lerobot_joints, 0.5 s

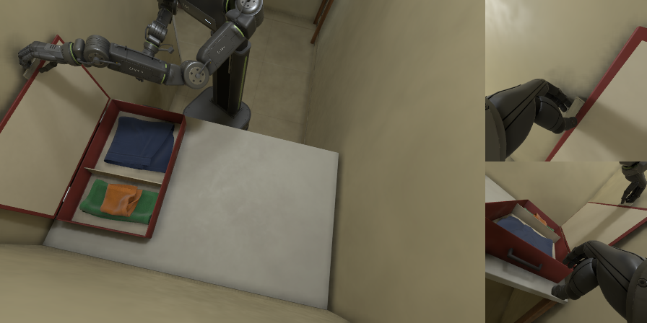R joints -17 22 -29 137 -19 -57 32, 392 -102 152, 40 7 -91, 90 17 41, 44, tips 12 11 105, 17 67 106, 3 68 105, -11 68 102, -23 69 92. L joints 68 1 -45 69 38 -33 -9, 701 -124 456, 68 -37 -63, -32 63 -71, 19, tips 13 -24 104, 18 -56 105, 4 -55 105, -10 -56 102, -24 -57 92. Torso joints 802. Base. Camera 766 642 1097, -33 -14 -93, -62 78 10
{"right_j1.pos": -16.7, "right_j2.pos": 22.4, "right_j3.pos": -29.2, "right_j4.pos": 136.9, "right_j5.pos": -19.2, "right_j6.pos": -56.6, "right_j7.pos": 32.0, "right_grip.pos": 54, "right_thumb_x.pos": 12.3, "right_thumb_y.pos": 11.2, "right_thumb_z.pos": 104.8, "right_index_x.pos": 17.4, "right_index_y.pos": 67.3, "right_index_z.pos": 105.7, "right_middle_x.pos": 3.3, "right_middle_y.pos": 67.7, "right_middle_z.pos": 105.3, "right_ring_x.pos": -10.5, "right_ring_y.pos": 67.7, "right_ring_z.pos": 102.1, "right_little_x.pos": -22.8, "right_little_y.pos": 69.4, "right_little_z.pos": 91.6, "left_j1.pos": 67.6, "left_j2.pos": 0.7, "left_j3.pos": -44.8, "left_j4.pos": 69.0, "left_j5.pos": 37.5, "left_j6.pos": -33.1, "left_j7.pos": -8.8, "left_grip.pos": 23, "left_thumb_x.pos": 12.7, "left_thumb_y.pos": -23.9, "left_thumb_z.pos": 104.3, "left_index_x.pos": 17.5, "left_index_y.pos": -55.6, "left_index_z.pos": 105.3, "left_middle_x.pos": 3.6, "left_middle_y.pos": -55.1, "left_middle_z.pos": 105.4, "left_ring_x.pos": -10.3, "left_ring_y.pos": -55.8, "left_ring_z.pos": 101.7, "left_little_x.pos": -23.5, "left_little_y.pos": -56.7, "left_little_z.pos": 92.1, "t1.pos": 802.1, "forward.pos": 0.0, "left.pos": 0.0, "turn_left.pos": 0.0}

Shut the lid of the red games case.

{"right_j1.pos": -16.7, "right_j2.pos": 22.4, "right_j3.pos": -29.2, "right_j4.pos": 136.9, "right_j5.pos": -19.2, "right_j6.pos": -56.7, "right_j7.pos": 32.0, "right_grip.pos": 54, "right_thumb_x.pos": 12.4, "right_thumb_y.pos": 10.9, "right_thumb_z.pos": 104.8, "right_index_x.pos": 17.3, "right_index_y.pos": 67.5, "right_index_z.pos": 105.7, "right_middle_x.pos": 3.3, "right_middle_y.pos": 67.7, "right_middle_z.pos": 105.3, "right_ring_x.pos": -10.5, "right_ring_y.pos": 67.1, "right_ring_z.pos": 102.0, "right_little_x.pos": -22.8, "right_little_y.pos": 69.6, "right_little_z.pos": 91.6, "left_j1.pos": 66.5, "left_j2.pos": 2.5, "left_j3.pos": -44.5, "left_j4.pos": 72.0, "left_j5.pos": 37.6, "left_j6.pos": -34.2, "left_j7.pos": -8.4, "left_grip.pos": 22, "left_thumb_x.pos": 12.7, "left_thumb_y.pos": -23.6, "left_thumb_z.pos": 104.0, "left_index_x.pos": 17.5, "left_index_y.pos": -52.4, "left_index_z.pos": 104.6, "left_middle_x.pos": 3.6, "left_middle_y.pos": -54.5, "left_middle_z.pos": 104.8, "left_ring_x.pos": -10.3, "left_ring_y.pos": -55.7, "left_ring_z.pos": 101.8, "left_little_x.pos": -23.5, "left_little_y.pos": -56.6, "left_little_z.pos": 92.1, "t1.pos": 802.0, "forward.pos": 0.0, "left.pos": 0.0, "turn_left.pos": 0.0}
